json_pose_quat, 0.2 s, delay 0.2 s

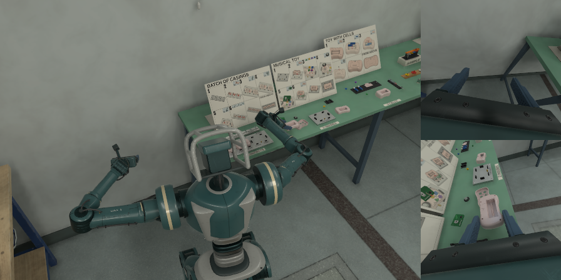R 550 -528 891, 16 -79 -59, -98 -19 0, 50. L 475 362 970, 82 -11 -56, -14 -99 -1, 92. Base. Camera -851 195 2242, 72 -14 -68, -25 -97 -6
{"right": {"position": [0.550, -0.528, 0.891], "rotation": [0.287, 0.689, -0.566, 0.350], "gripper": 0.050}, "left": {"position": [0.475, 0.362, 0.970], "rotation": [0.031, 0.880, -0.064, 0.469], "gripper": 0.092}, "base": [0.000, 0.000, 0.000]}

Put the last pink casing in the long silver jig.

{"right": {"gripper": 0.044}, "base": [-0.003, 0.059, -0.015]}
